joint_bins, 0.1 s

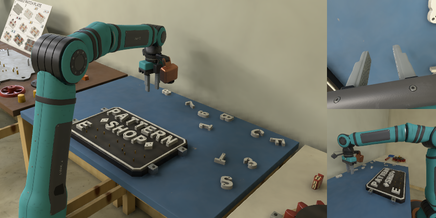R joints 5 11 89 0 79 117, 768 -67 70, 0 0 -100, 85 -53 0, 38. Camera -517 -557 652, 85 29 -44, 34 -94 4

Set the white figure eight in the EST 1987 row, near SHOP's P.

130 136 118 128 130 128 89
